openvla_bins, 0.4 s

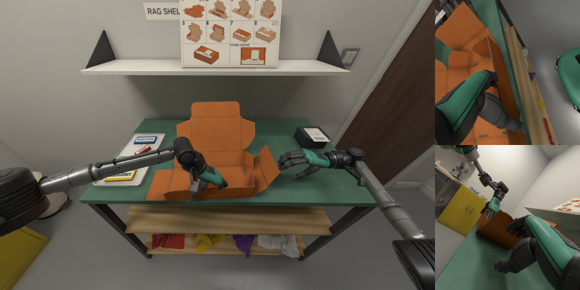R 271 103 552, -71 54 46, -71 -57 -42, 70, tips 15 4 124, 21 89 126, 4 89 125, -13 89 122, -28 91 108. L -38 179 525, -26 78 57, -93 -3 -38, 96, tips 19 8 124, 19 -99 125, 4 -107 124, -12 -107 121, -28 -105 102. Base. Head 0 33. Camera 1322, 0 -78 -63

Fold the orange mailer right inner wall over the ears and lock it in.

90 123 130 128 124 125 187 128 128 128 128 128 128 128 128 128 128 128 128 128 128 128 128 127 129 128 132 131 255 127 129 127 129 130 128 128 127 128 128 128 128 128 128 128 128 128 128 128 128
